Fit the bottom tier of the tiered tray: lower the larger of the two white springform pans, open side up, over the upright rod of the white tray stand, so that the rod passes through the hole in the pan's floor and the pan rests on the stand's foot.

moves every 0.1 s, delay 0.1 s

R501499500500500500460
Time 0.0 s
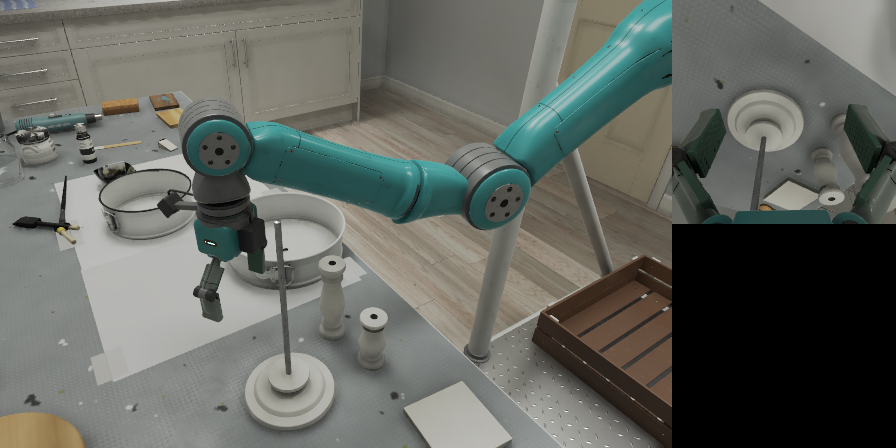C534 R465613376500600500541500591096

R503496501500499502460
R506493503499496506460
R508490505499494510500
R510487507500493513460
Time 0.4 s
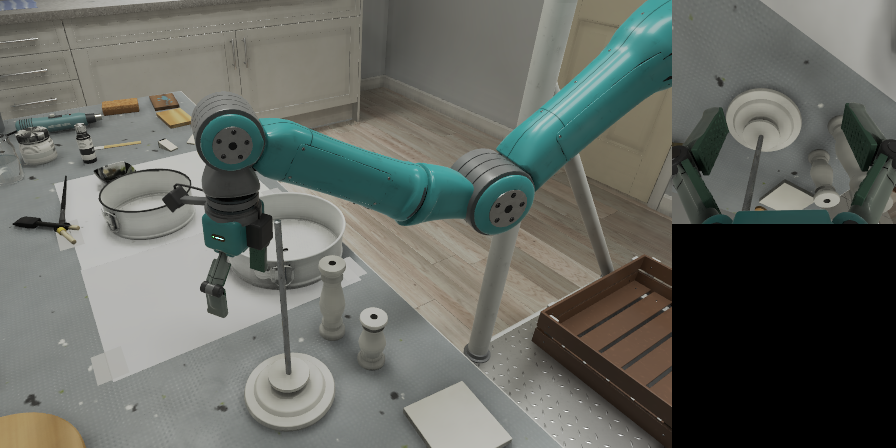C534 R466611377493600499538503593086

R512485507500492515467
R513484507500491515500
R514483507501491515500
R514482506501492515500
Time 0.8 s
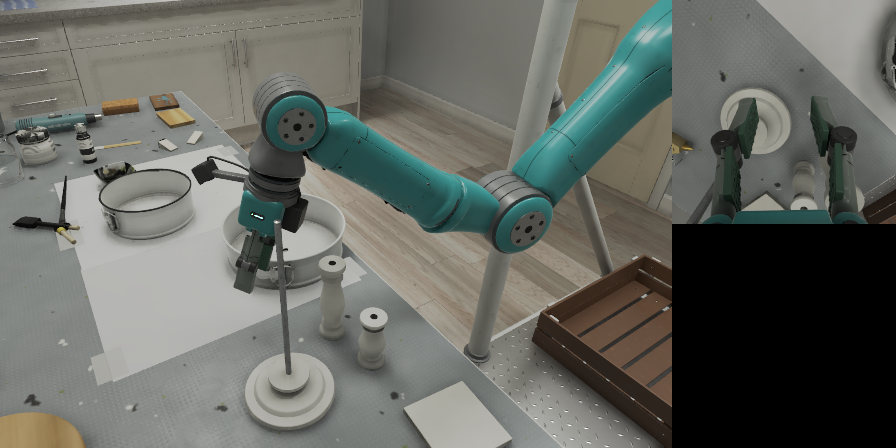C534 R472605380471596497524510597045

R515481506502492515500
R516479506502492515500
R517478505503493515500
R519476503503493515500
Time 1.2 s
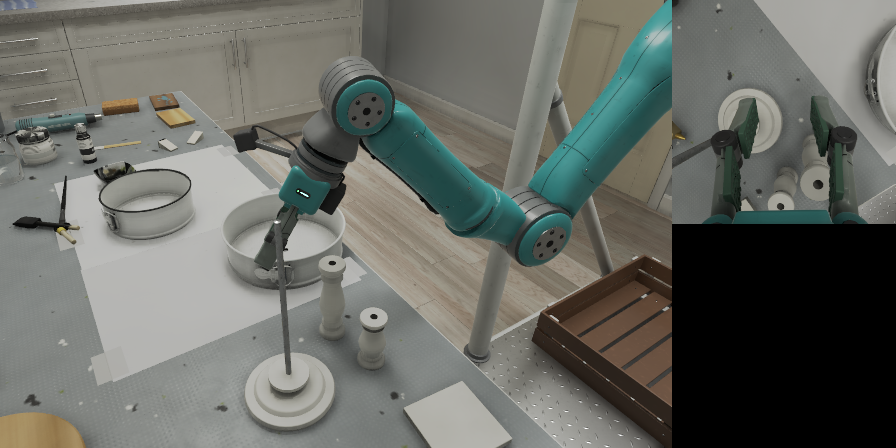C534 R478596383450587495509511599045

R519475500503494514500
R519475497503495513500
R518477494503495511500
R515479491503496510500
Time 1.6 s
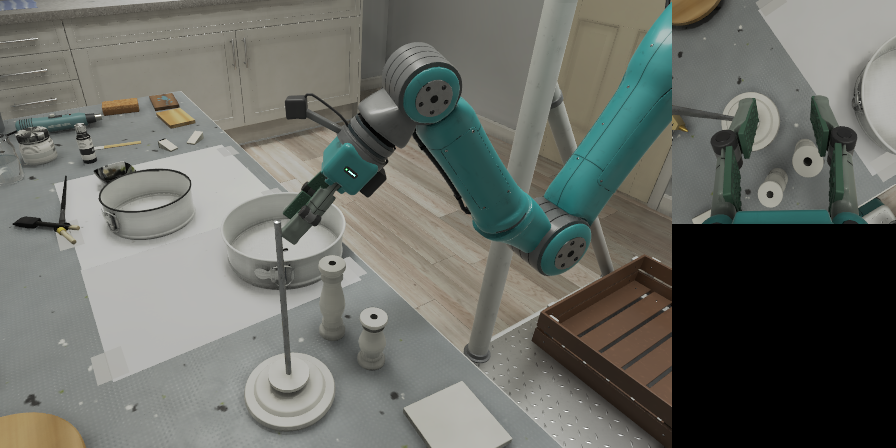C534 R486587382435576494499508600045

R513481487503497508500
R512482483502497507500
R510484480501498506500
R507486477501498505500
